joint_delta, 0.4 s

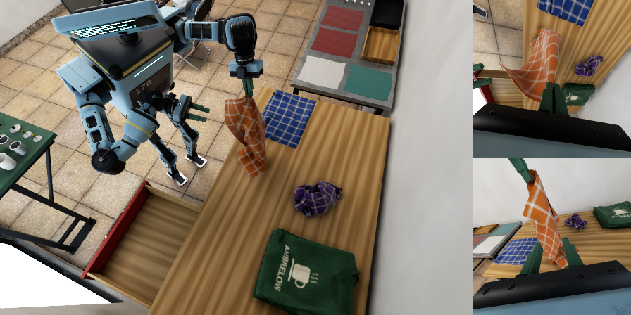R joints 91 33 -75 136 7 -77 71, 494 -21 1088, 87 44 -24, 45 -89 0, 40. L joints 124 13 -63 58 79 -102 148, 641 92 1202, 27 -19 -94, 94 26 22, 2. Torso joints 435. Base. Camera 1040 -431 1852, -35 37 -86, 78 62 -5

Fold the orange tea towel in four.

R502493498500501487497500 L499495508484513489507498 B500500500
